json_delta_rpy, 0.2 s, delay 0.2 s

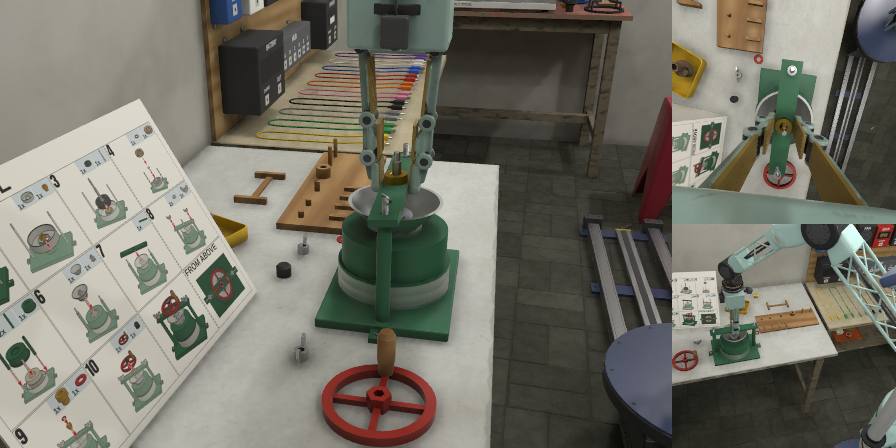R 669 586 176, 0 0 -100, -100 0 0, 36. Camera 560 1462 517, 19 -88 -43, -98 -21 -1

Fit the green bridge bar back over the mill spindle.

{"arm": {"rotation": {"roll": -0.2, "pitch": -0.2, "yaw": 0.2}, "grip": 0.34}}
